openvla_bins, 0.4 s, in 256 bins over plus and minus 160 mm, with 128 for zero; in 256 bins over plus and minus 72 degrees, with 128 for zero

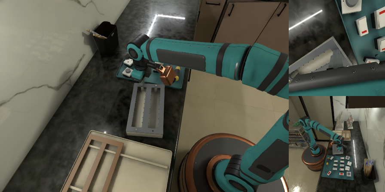R -12 -67 809, 2 56 83, 44 -75 50, 0. Base. Camera 692, -3 -57 -82

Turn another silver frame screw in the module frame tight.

127 117 113 128 128 128 0 128 128 128
